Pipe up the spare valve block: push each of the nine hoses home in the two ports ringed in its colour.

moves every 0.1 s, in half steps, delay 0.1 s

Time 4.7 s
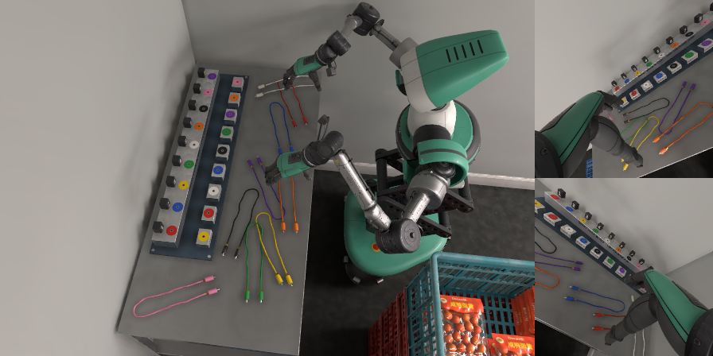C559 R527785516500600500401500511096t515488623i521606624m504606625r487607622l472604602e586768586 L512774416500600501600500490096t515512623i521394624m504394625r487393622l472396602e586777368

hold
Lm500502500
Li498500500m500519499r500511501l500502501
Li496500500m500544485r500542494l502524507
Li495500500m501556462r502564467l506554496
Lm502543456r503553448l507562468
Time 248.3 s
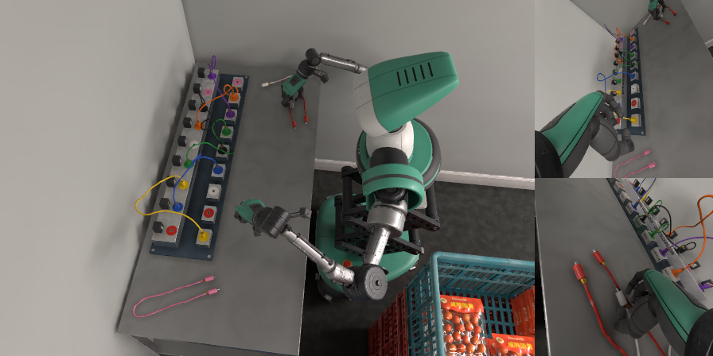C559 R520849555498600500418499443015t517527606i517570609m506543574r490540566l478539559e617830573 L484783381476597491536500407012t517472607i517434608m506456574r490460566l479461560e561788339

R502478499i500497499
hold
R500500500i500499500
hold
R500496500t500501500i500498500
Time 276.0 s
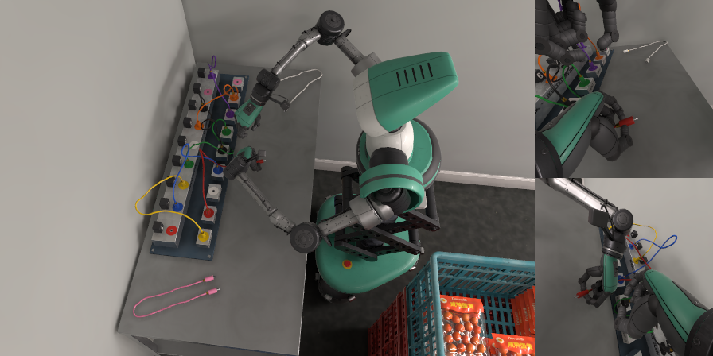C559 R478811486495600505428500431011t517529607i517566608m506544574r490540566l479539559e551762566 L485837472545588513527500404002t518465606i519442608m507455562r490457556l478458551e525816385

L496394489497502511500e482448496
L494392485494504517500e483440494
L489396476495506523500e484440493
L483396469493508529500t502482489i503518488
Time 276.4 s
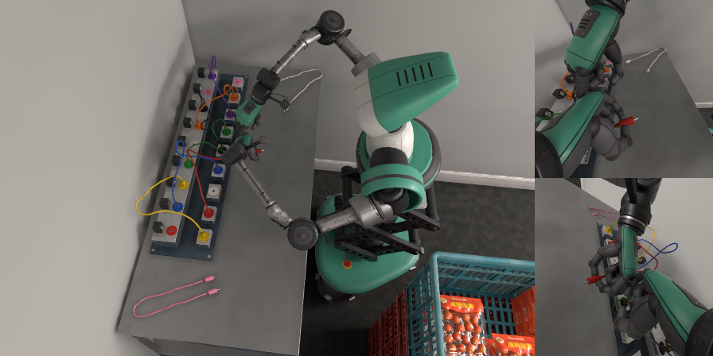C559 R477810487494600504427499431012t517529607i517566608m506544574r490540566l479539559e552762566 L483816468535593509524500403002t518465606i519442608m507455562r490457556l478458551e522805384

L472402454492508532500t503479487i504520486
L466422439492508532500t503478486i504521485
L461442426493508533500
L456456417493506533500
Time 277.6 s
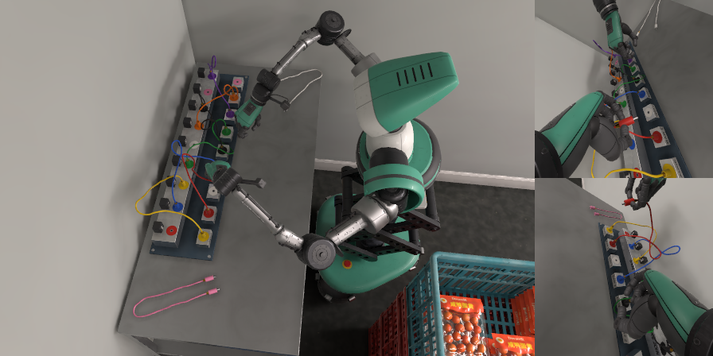C559 R478811486495600505428500431011t517529607i517566607m506544574r490540566l479539559e551762566 L453796417464593499507502400002t518465606i518442608m507455562r490457556l478458551e531794362

L445518414498506533500
L444520415498506533500
L443524417500508532500
L440532421500508532500
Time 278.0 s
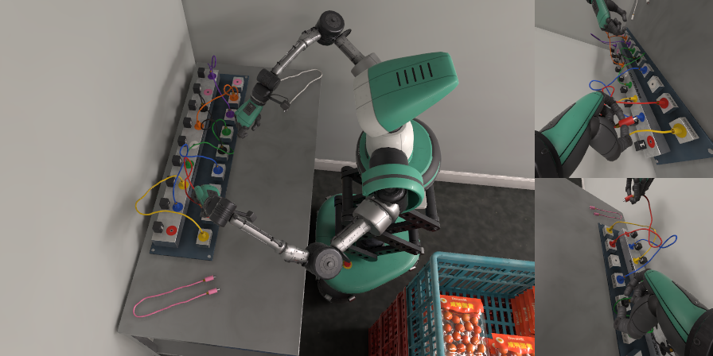C559 R478811486495600505428500431011t517529607i517566607m506544574r490540566l479539559e551762566 L440800398443582501502502400002t518465606i518442608m507455562r490457556l478458551e535798358

L436538426501508534500
L434544434501508534500t503477485i505522484
L431554446501508534500t504475482i506524481
L429566462501508534500t504473481i506525480
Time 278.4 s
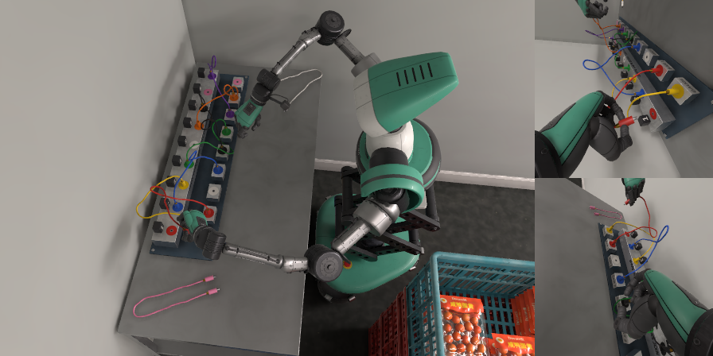C559 R478811486495600505428500431011t517529607i517566607m506544574r490540566l479539559e551762566 L423811383423564506494503400001t518465606i518442608m507455562r490457556l478458551e535803360

L431572488502508533500
L436576517503506530500t504474481
L451568548502504524500
L469556572500504516500e490528535
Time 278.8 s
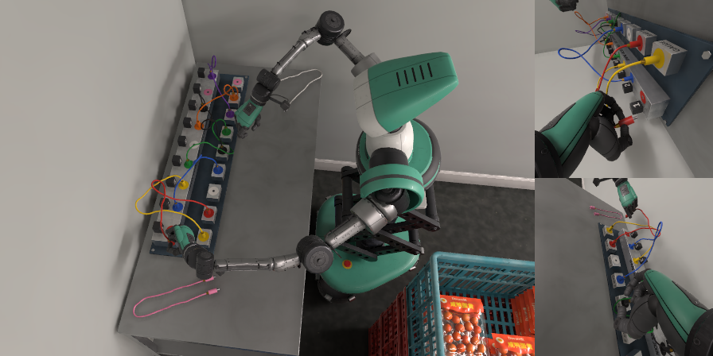C559 R478811486495600505428500431011t517529607i517566607m506544574r490540566l479539559e551762566 L410826388413548511490503401001t518465606i518442608m507455562r490457556l478458551e529808370

L486536578e498524522
L498518567500500504500t503476484i505524482r499500500
L504506544501500502500t503480487i505521486r499499499l500499499
Lt502482490i504519489m500499498r499499498
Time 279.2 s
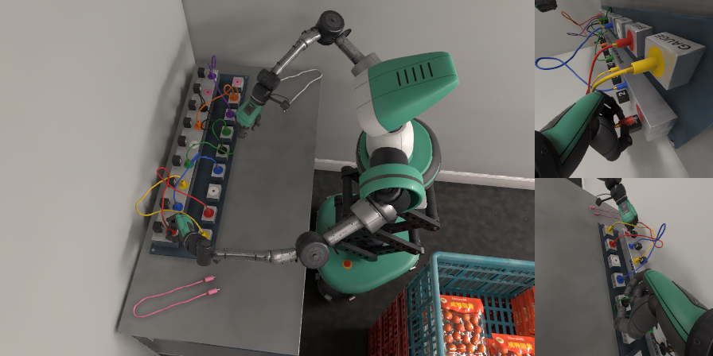C559 R478811486495600505428500431011t517529607i517566607m506544574r490540566l479539559e551762566 L409830399412545511489503401001t518465606i519442608m507455562r490457556l478458551e529813373

L500498504t502487493i503515492m500499499
Lr500500499
Lt501486492m500500501r500500501
hold
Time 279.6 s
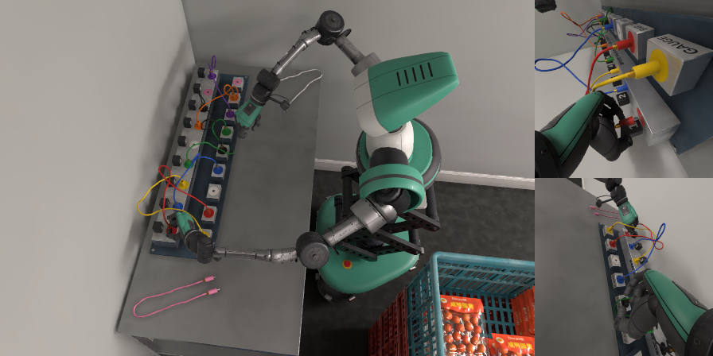C559 R478811486495600505428500431011t517529607i517566607m506544574r490540566l479539559e551762566 L409830400412545511489503401002t518466606i518442608m507454562r490456555l478457550e529813373

L499500503496500500500t502484491i504516490l500501501
L494502506490500499500
L495504507489500497500t502483490i504517489
L497504504
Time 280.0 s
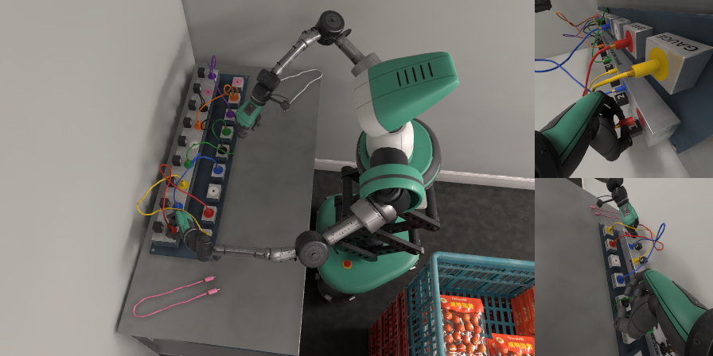C559 R478811486495600505428500431011t517529607i517566607m506544574r490540566l479539559e551762566 L408830401412547509489498401002t517466606i518443608m507454562r490456556l477458551e528812374

L500508500t502482490i504518489l501500500
L500508500t502481489i504519488m500501501
L500510500
L500510500503500501500
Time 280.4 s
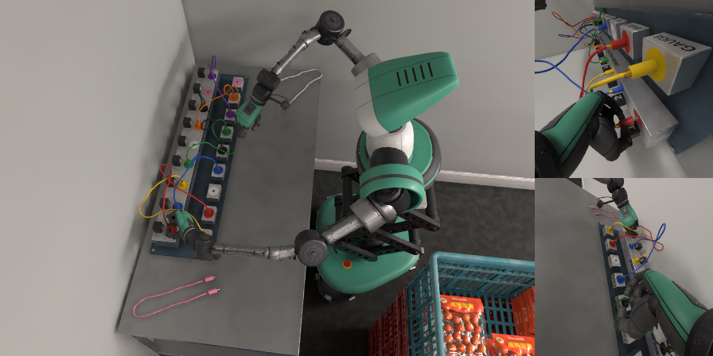C559 R478811486495600505428500431011t517529607i517566607m506544574r490540566l479539559e551762566 L408832401412547509489498401002t517466606i519443608m507455563r490456556l478458551e528812374

L499514498504500500500
L499516498506500499500t504478486i505521485
L499516498t504476484i505523483
Lt506474482i506525481
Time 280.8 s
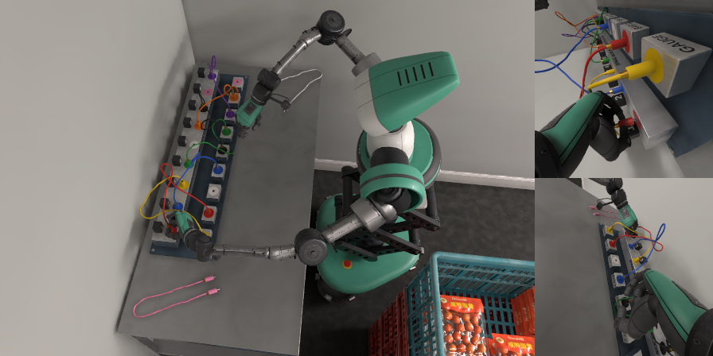C559 R478811486495600505428500431011t517529607i517566607m506544574r490540566l479539559e551762566 L408832401412546510489501401001t515465606i518442608m507455563r490456556l478458551e528813375

Lt506472479i507527478
hold
hold
L500520496508500498500
L501526493520500496500
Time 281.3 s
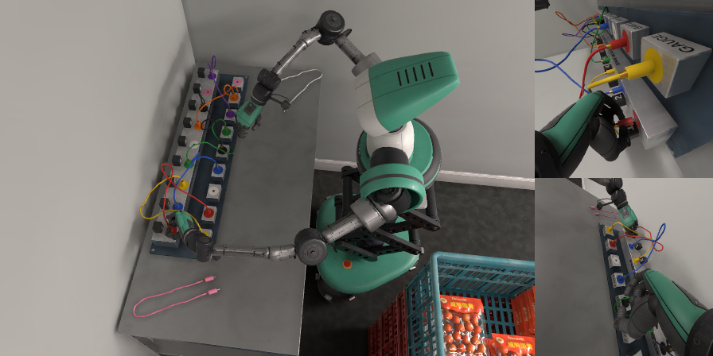C559 R478811486495600505428500431011t517529607i517566607m506544574r490540566l479539559e551762566 L408832401412546511489502401001t515465606i518442608m507455563r490456556l478458551e528813376

L501532493523500496500
L501534493516500496500
L500538496511500496500
L498538497510500497500
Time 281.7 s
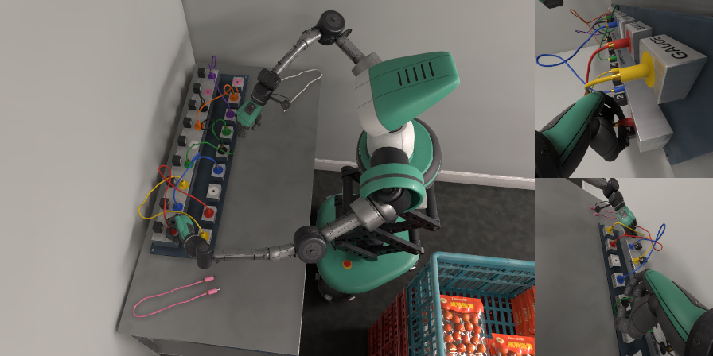C559 R478811486495600505428500431011t517529607i517566607m506544574r490540566l479539559e551762566 L408834401413546517489516402000t513464606i518441608m507455563r490456556l478458551e527813378

L496538497507500496500
L496536497504500495500
L496534497504500495500
L498534497505500497500
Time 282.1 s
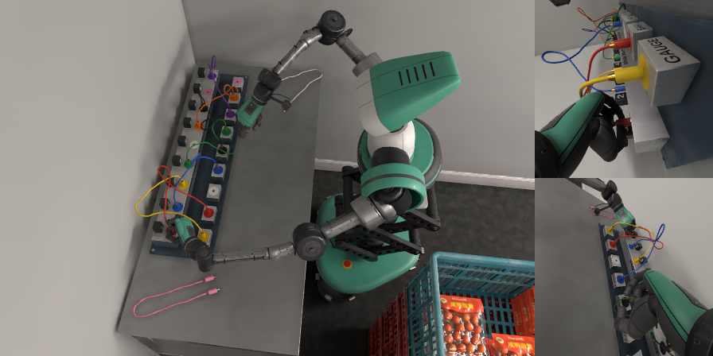C559 R479811486495600505428500431011t517529607i517566607m506544574r490540566l479539559e551762566 L408835400413545520489522403000t511463604i518441608m507455563r490456556l478458551e526813380

L499526498496500497500
L500516500481500499500
L500506500477500499500
L501500502484500500500
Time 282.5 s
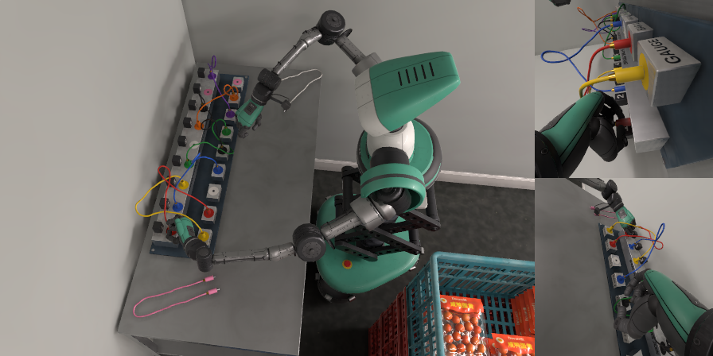C559 R478811486495600505428500431011t517529607i517566607m506544574r490540566l479539559e551762566 L408835400413546516489515402000t512463605i518441608m507455563r490456556l478458551e527814377

L501498502491500500500
hold
hold
Re499506503 Lt507477484i506526482m500499498r500500499l500499499
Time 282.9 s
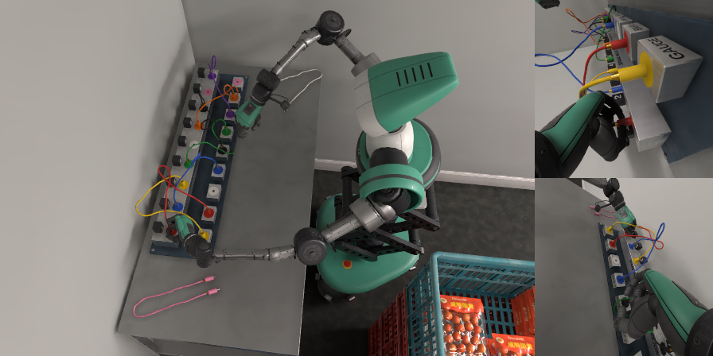C559 R478811486495600505428500431011t517529607i517566607m506544574r490540566l479539559e551762566 L408835400413547515489511401000t514463605i518441608m507455563r490456556l478458551e528814377

Re490534506 Lt507481488i505523486m500499497r500499498l500499498
Re485556510 Lt506485491i504519489m500499498e501502497
R500502500e483566507 Lt505487493i503516491r500500499l501500500
Re484566504 Lt506483490i504519489m500500501r500500501
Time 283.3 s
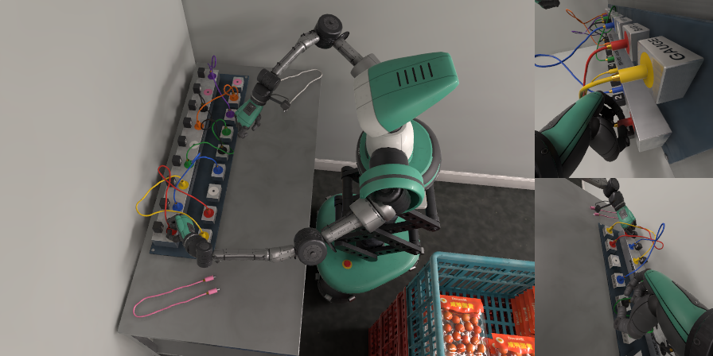C559 R478811486495600505428500431011t517529607i517566607m506544574r490540566l479539559e549772568 L408834401413547515489511401002t514465606i519442608m507454560r490456554l478457549e528814376

Re484568500 Lt506480488i505521487
Re484572495 Lt505478486i504522485m500501502r500500501l500501501
Re484570488 Lt506476484i505524483
Re484570484 Lt507473482i506526480
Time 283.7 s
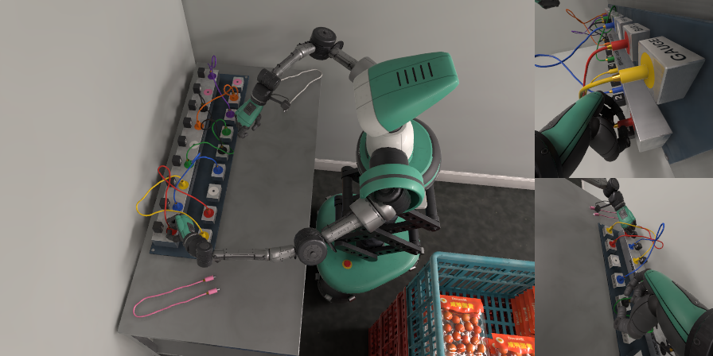C559 R478811486495600505428500431011t517529607i517566607m506544574r490540566l479539559e545787567 L408834401413547515489511401001t514465606i518442608m507455562r490456555l478458550e528814376

Re486570478 Lt507471479i506528477
Re484572472
Re486572467
Re487574459
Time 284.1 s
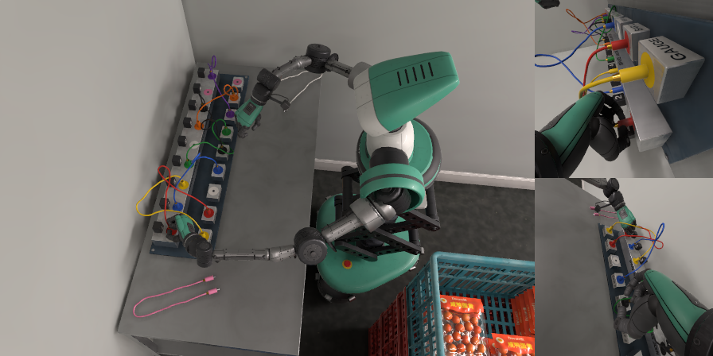C559 R478811486495600505428500431011t517529607i517566607m506544574r490540566l479539559e542802561 L408834401413547515489511401001t514464606i519442609m507455563r490456555l478458550e528814376

R499498498e488570449
Re490568444
Re490566437
Re493562430
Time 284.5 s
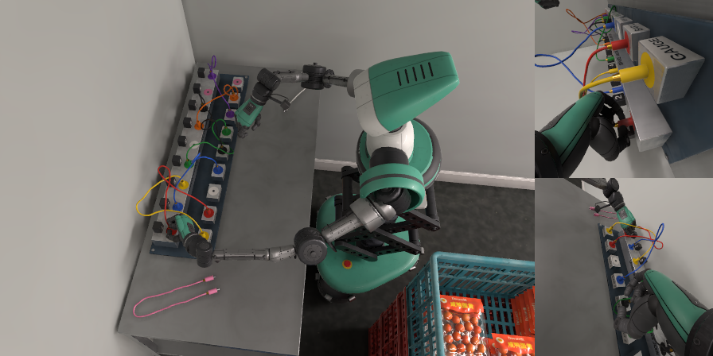C559 R478811486495600505428500431011t517529607i517566607m506544574r490540566l479539559e540817549 L408834401413547515489511401001t514464606i519442609m507455563r490456555l478458550e528814376

Re494556423
Re497542433
R499500498
hold
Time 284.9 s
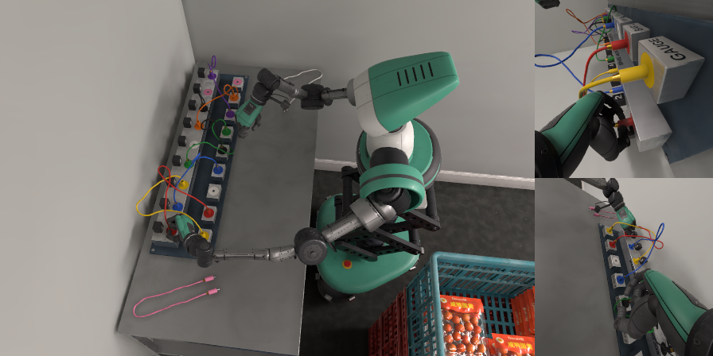C559 R478811486495600504428500431011t517529607i517566607m506544574r490540566l479539559e539825537 L408834401413547515489511401001t514464606i519442609m507455563r490456555l478458550e528814376

hold
R500500500 L500500500
hold
hold
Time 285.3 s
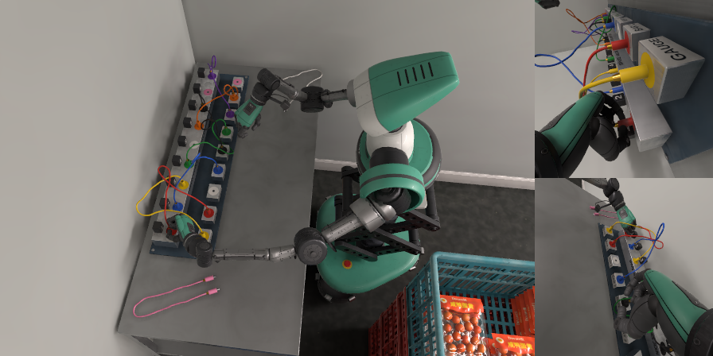C559 R478811486495600505428500431011t517529607i517566607m506544574r490540566l479539559e539825537 L408834401413547515489511401001t514464606i519442609m507455563r490456555l478458550e528814376

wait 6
Lt507473480i506527478r500501501l500500501
L500502500t505483490i503517488m500501504r500501502l501500501
L499504498t504498498i500501496m500502508r500502505l501502504
Lt503507500i499493499m500501507r500502506l501502505
Lt503508500i498492499m500500506
Lt502508501i498493500m500500505l500501503
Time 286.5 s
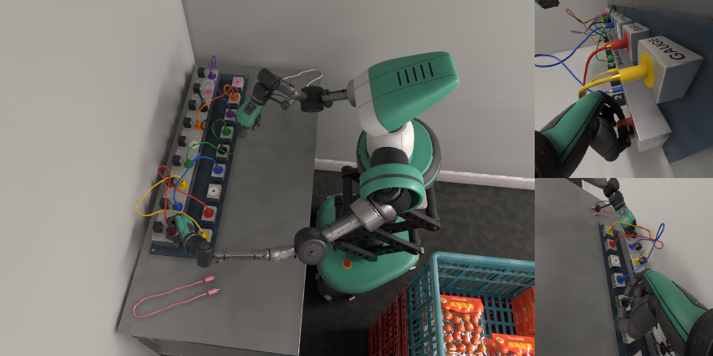C559 R478811486495600505428500431011t517529607i517566607m506544574r490540566l479539559e539825537 L408835400413547514489511401005t517468606i518438607m507457570r490459561l478460555e528814377

Lt500503501i499497501r500500502
Lr500500502l500500502
Lt500499500i500501500r500500502l501500502
Lm499499501r500500502
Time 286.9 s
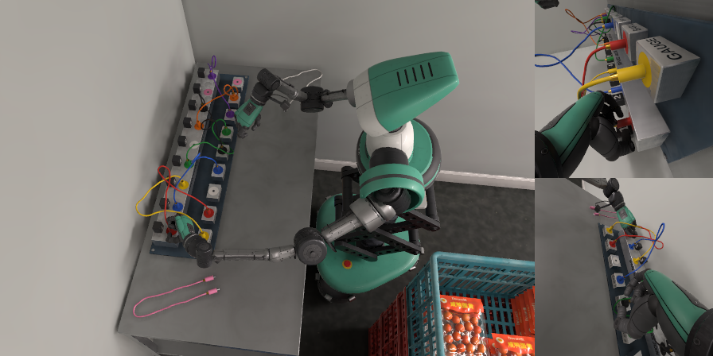C559 R478811486495600505428500431011t517529607i517566607m506544574r490540566l479539559e539825537 L408835400413547514489511401012t517472607i517434608m507457574r490459564l478461558e528814377

R500496509 L511494499l501500502
R503488530497506499500e506486540 L533482493
R508480548495514498500e512474567 L559470488501498497500r500501501l500500501
R509480554494524497500e516470571 L583462484500494488500
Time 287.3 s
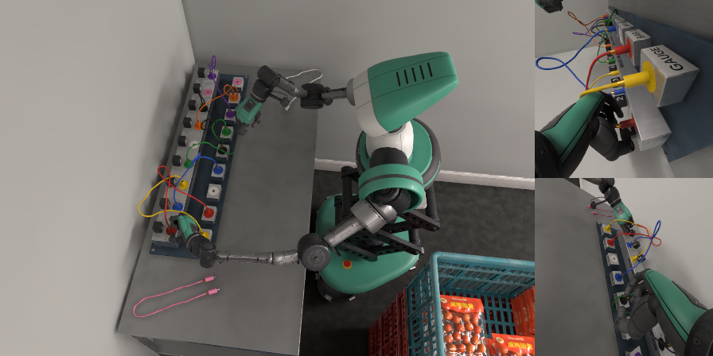C559 R479809493496600503423499436011t517529607i517566607m506544574r490540566l479539559e540822544 L417831398414549513491511401012t518472606i517434608m506456574r490460566l479461560e534818368

R508482552493532495500e520470565 L598460482501492481500
R508484551492536493500e522470561 L601462481502492478500
R508488551490538494500e523482546 L601464481503490476500
R509490554491538496500e526486543 L600466479503490476500
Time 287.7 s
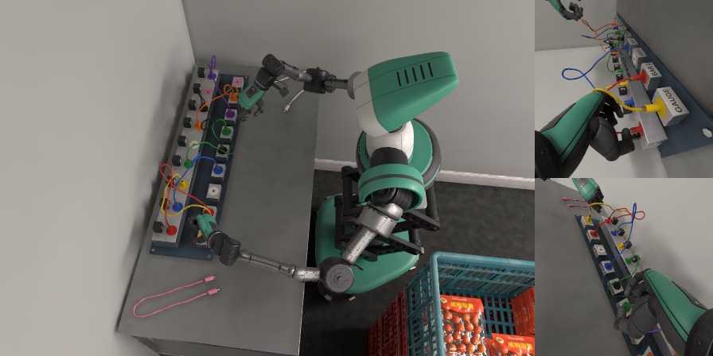C559 R480806503500600498410499456011t517529607i517566607m506544574r490540566l479539559e545817557 L436824394420560508499512401012t518472606i517434608m506456574r490460566l479461560e550815350

R509492557491538496500e531484547 L598466478502490474500i500501500
R508494560491536496500e530490543 L597466476502490474500
R509496561490536499500 L596464474502488474500
R510498563490536499500 L596464472502488471500
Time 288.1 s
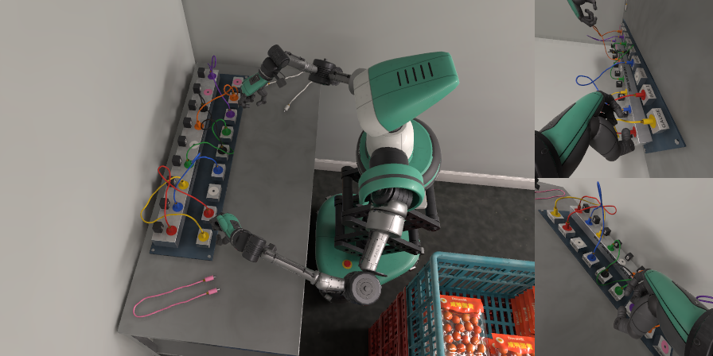C559 R482805515501600490402499482011t517529607i517566607m506544574r490540566l479539559e552815566 L457818390432573502510511401011t518472606i517434608m506456574r490460566l479461560e566802338

R511500565490536499500 L594462471500486468500
R510504568490538499500 L586462473501484465500
R511508569490538499500 L575462474501484465500
R511512569491536500500 L558464477501484465500
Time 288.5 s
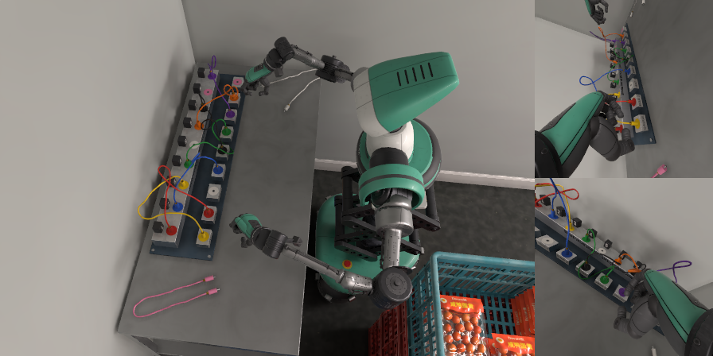C559 R484806531497598481401499513011t517529607i517566607m506544574r490540566l479539559e560817572 L478810384454589495525507403011t518472606i517434608m506456574r490460566l479461560e579781334

R510514568491536500500 L539468480501484465500
R509516566492536502500 L523472483502486467500
R509520566492536502500 L513480486501488472500
R512524567490538503500 L504490491500492484500
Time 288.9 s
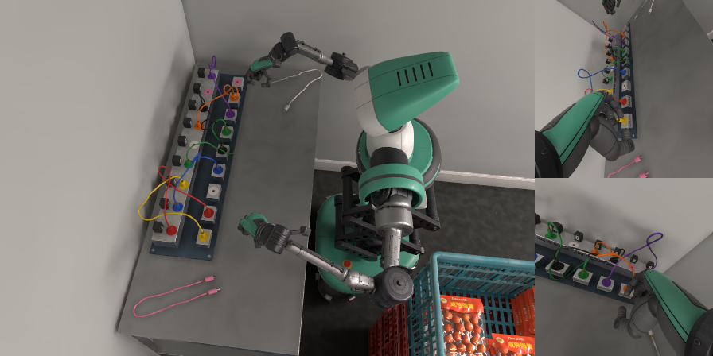C559 R486809543490597477407499536011t517529607i517566607m506544574r490540566l479539559e571819577 L484806381474596492534502406011t518472606i517434608m506456574r490460566l479461560e574789334

R512528567490538503500 L501494497
R513530564491536505500
R512532562494536506500
R511536560494536506500
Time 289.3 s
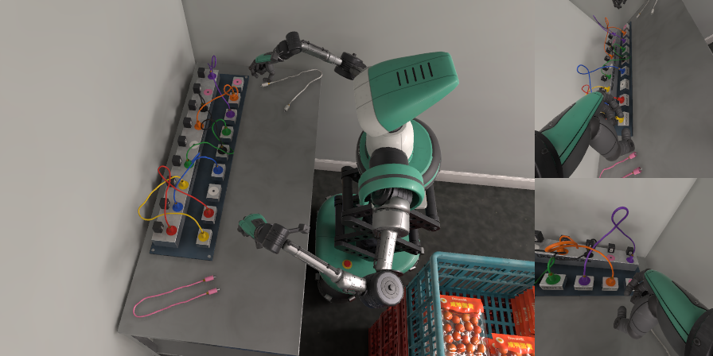C559 R488815557480594474420499560011t517529607i517566607m506544574r490540566l479539559e581822579 L484805381476597492535501406011t518472606i517434608m506456574r490460566l479461560e572792335

R510540556492538507500
R511542553492538507500
R510544551495536507500
R508546548495536507500
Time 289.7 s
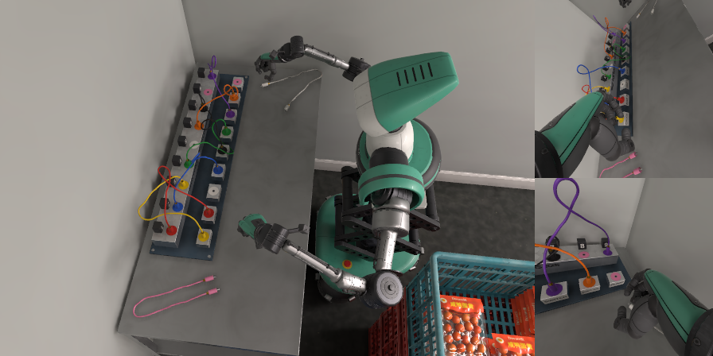C559 R490824569468592476439500580011t517529607i517566607m506544574r490540566l479539559e590828577 L484805380476597492535501406011t518472606i517434608m506456574r490460566l479461560e572792335

R508550544495538507500
R510554543496538509500
R509562541498534508500e525542466
R506574540498524505500
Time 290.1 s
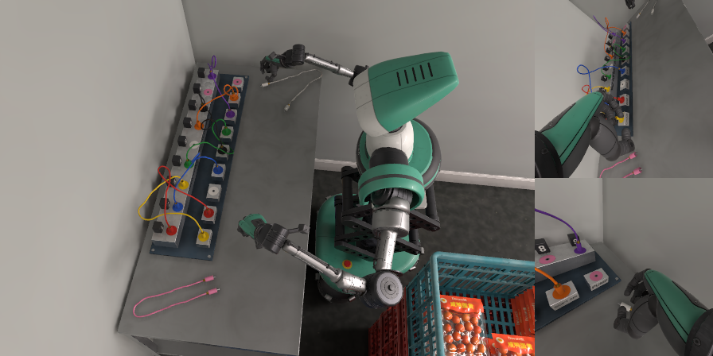C559 R491838580456588483465500593011t517529607i517566607m506544574r490540566l479539559e596836571 L484805380476597492535501406011t518472606i517434608m506456574r490460566l479461560e572792335

R504576532499514503500
R504564520
R502542508
R501518502
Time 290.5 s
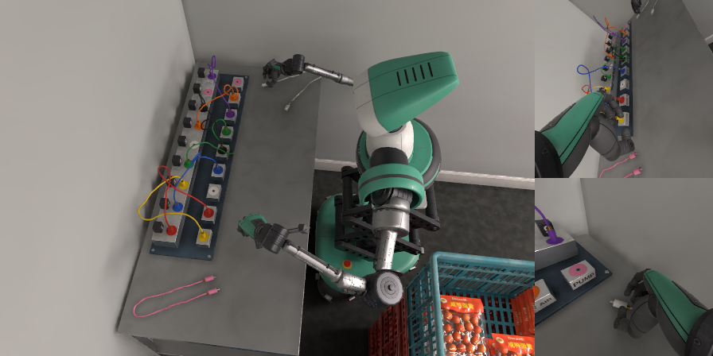C559 R492850584455588485468500595011t517529607i517566607m506544574r490540566l479539559e601841567 L484805381476597492535501406011t518472606i517434608m506456574r490460566l479461560e572792335

R500504500
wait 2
R503500501
R505500502500498500500
R503506501
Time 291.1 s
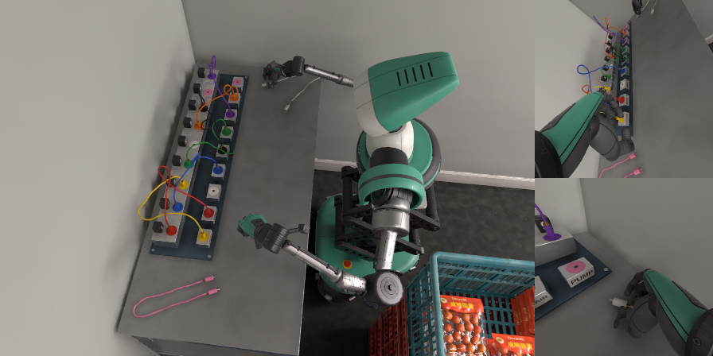C559 R492850584455588485467500595011t517529607i517566607m506544574r490540566l479539559e602841566 L484805381476597492535501406011t518472606i517434608m506456574r490460566l479461560e572792335

R500512500
R500516500
R502516499
R502510499
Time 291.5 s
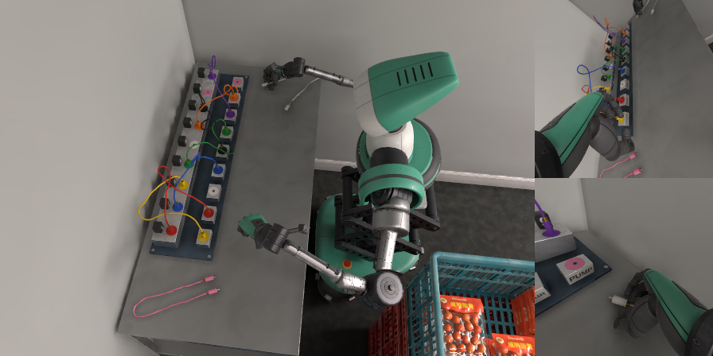C559 R492853584455588484467500595011t517529607i517566607m506544574r490540566l479539559e603842565 L484805381476597492535501406011t518472606i517434608m506456574r490460566l479461560e572792335

hold
hold
Rt500505500i500495500
hold
hold
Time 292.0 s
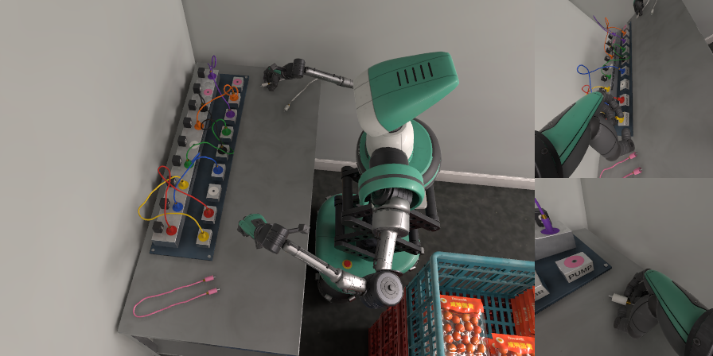C559 R492854584455588484467500595005t517533607i518562608m506544574r490540566l479539559e603842565 L484805381476597492535501406011t518472606i517434608m506456574r490460566l479461560e572792335

Ri501495500
hold
Rt500499500i500499500
Rt502508495i502491495m500500499r500500499l500501499
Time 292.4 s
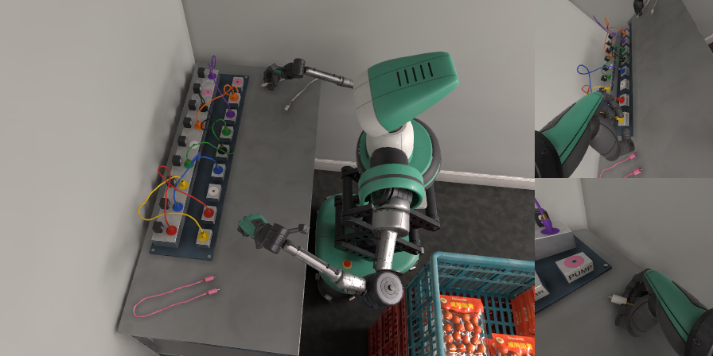C559 R492853584455588484467500595004t517533607i518560608m506544574r490540566l479539559e603842565 L484805381476597492535501406011t518472606i517434608m506456574r490460566l479461560e572792335

Rt503520487i504482487m500500497r500500497l500500498
Rt504526481i505476481l501500497
Rt503525483m500500497r500500497l501500497
R500496500m500500497r500500497
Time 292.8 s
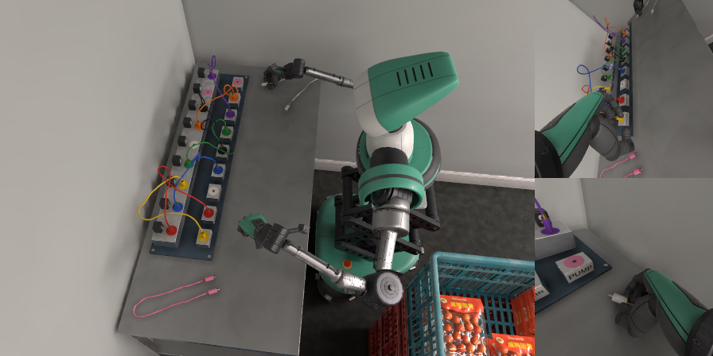C559 R492854584455588484467500595001t518535605i519559607m507544571r490540563l479539556e603842565 L484805381476597492535501406011t518472606i517434608m506456574r490460566l479461560e572792335

R500490500t502521487i504479486m500500497l500500498
R500478500t502517490i504482489m500500497r500500497l500500498
R500464500t501512493i503485492m500500497l500500498
R500466500t501511494i503486492m500500497r500500497l500501498
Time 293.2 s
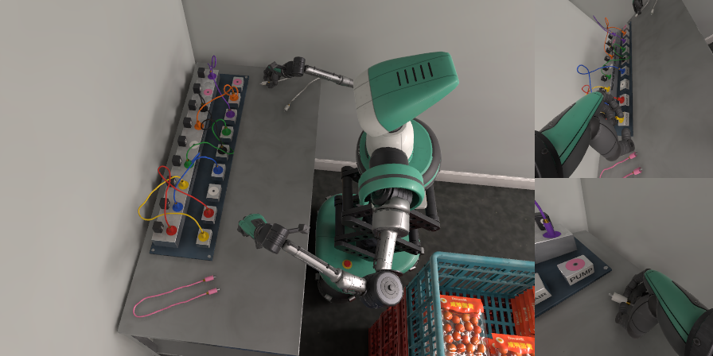C559 R492849584455588484467500595001t518536606i518559608m507544567r491540560l479539554e602841566 L484805381476597492535501406011t518472606i517434608m506456574r490460566l479461560e572792335

R500482500t501513493i503485491m500500497l500501498
Rt502516490i504483489m500500497r500501497l500501498
Rt502518489i504482488
Rm500501498l500501499
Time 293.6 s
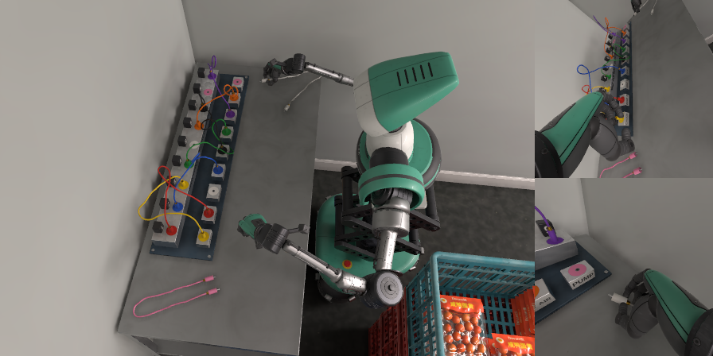C559 R492847584455588484467500595001t518535606i518558608m507544564r491541557l479540552e601841567 L484805381476597492535501406011t518472606i517434608m506456574r490460566l479461560e572792335

R503482498t501516491i503483489r499501499 L488502502501500497500
R505450493t501512494i503487492l500501499e488484516 L463508511502502492500
R508424477502498499500r499501499e479476523 L438514521505504488500
R512416457502492495500r500502499 L424516528504506486500
